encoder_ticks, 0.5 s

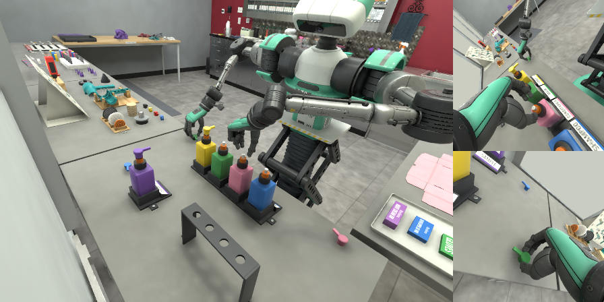R joints 93 113 -127 133 21 -37 67, 322 -404 26, 3 0 -100, 98 -22 3, 21, tips 15 26 124, 24 61 126, 6 62 125, -10 40 63, -21 39 56. L joints 99 39 -96 99 122 -60 -49, 430 13 197, -5 -1 -100, 18 98 -2, 34, tips 15 -22 125, 23 -71 125, 7 -71 126, -10 -41 65, -21 -39 59. Torso joints 270. Base. Camera 901 392 561, -61 -59 -53, -73 68 8
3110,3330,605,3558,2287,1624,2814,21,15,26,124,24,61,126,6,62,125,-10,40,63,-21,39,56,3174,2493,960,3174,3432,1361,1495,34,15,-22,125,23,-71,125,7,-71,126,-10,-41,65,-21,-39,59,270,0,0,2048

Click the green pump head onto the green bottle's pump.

3047,3375,842,3633,2574,1579,2574,6,16,36,121,23,54,124,6,57,123,-10,41,57,-21,41,52,3240,2713,915,3360,3367,1420,1650,49,15,-15,125,23,-79,125,7,-79,126,-10,-40,66,-21,-39,59,271,0,0,2048
